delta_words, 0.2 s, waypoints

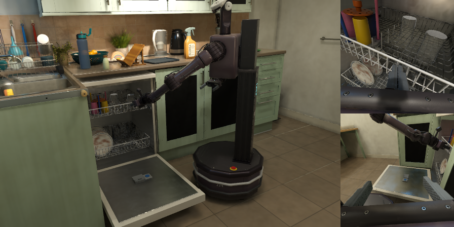R 281 512 2048, -66 26 -70, -73 0 69, 110. L -323 609 1989, -72 40 57, 60 -4 80, 0. Base. Camera 1219, -1 33 94, 100 3 0

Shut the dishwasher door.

R right 0 tipaway 0 L right 7 near 12 tipaway 0 open 5 B500500500
